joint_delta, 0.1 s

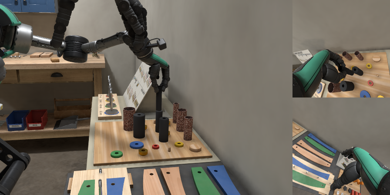R joints 108 88 -66 113 -91 91 -155, 418 -384 414, 0 0 -100, 100 0 0, 96, tips 15 -12 123, 21 106 124, 4 106 125, -13 107 122, -28 104 102. L joints 76 27 -65 86 33 -103 83, 603 144 206, 2 2 -100, -78 -63 -3, 11, tips 15 -33 124, 23 -58 125, 6 -61 125, -10 -42 56, -22 -41 51. Torso joints 288. Base. Camera 439 -808 445, 12 95 -27, 99 -12 1

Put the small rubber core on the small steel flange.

Rt500500500 L481593524572522492491489t501486496i499507497m500508497r500498499l501501501 B500500500
